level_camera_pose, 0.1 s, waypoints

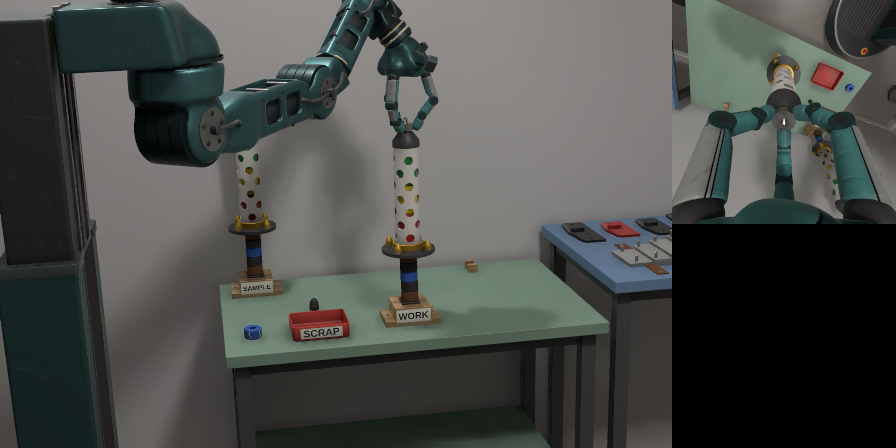R 117 328 1909, -1 100 0, -100 -1 2, 23, tips 0 -20 151, 17 10 152, -16 9 151. Base. Camera 721, -1 26 96, 100 4 0
R529582727499600500400499502023t500500500i500500500m500500500 B500500500

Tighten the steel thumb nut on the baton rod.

R529582727499600500404499527009t500508497i489494495m510494495
